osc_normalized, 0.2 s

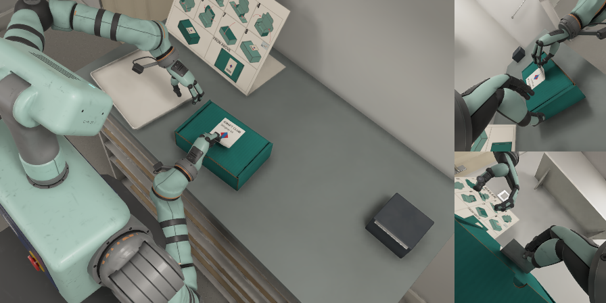R 449 14 101, 83 9 -55, 55 6 83, 0, tips 13 39 102, 18 44 105, 4 46 104. L 477 159 136, 3 -8 -100, -28 95 -9, 40, tips 13 -13 104, 18 -65 105, 3 -66 105. Base. Camera -15 -462 1110, 39 36 -85, 72 -69 4

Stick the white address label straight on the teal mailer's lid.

[0.000, 0.000, 0.000, 0.000, 0.000, 0.000, 1.00, 0.000, 0.000, 0.000, 0.000, 0.000, 0.000, 0.000, 0.000, 0.000, 0.000, 0.000, 0.000, 0.000, 0.000, 0.000, 0.02, 0.000, 0.000, 0.000, 0.000, 0.000, 0.000, 0.000, 0.000, 0.000, 0.000, 0.000, 0.000]
